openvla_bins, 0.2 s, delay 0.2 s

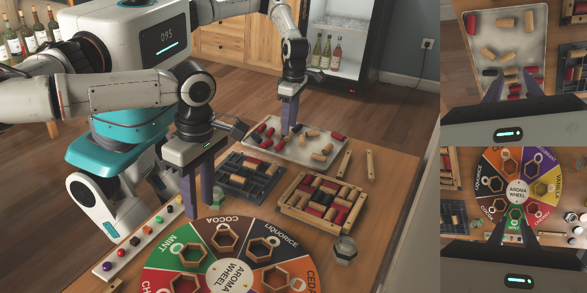R -41 116 737, 1 84 55, -59 45 -67, 40. L 222 -63 1208, 1 84 55, -51 47 -72, 52. Base. Camera 668, -1 -84 -55

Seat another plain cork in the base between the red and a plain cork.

128 128 128 128 128 128 79 128 128 128 128 128 128 104 128 128 128
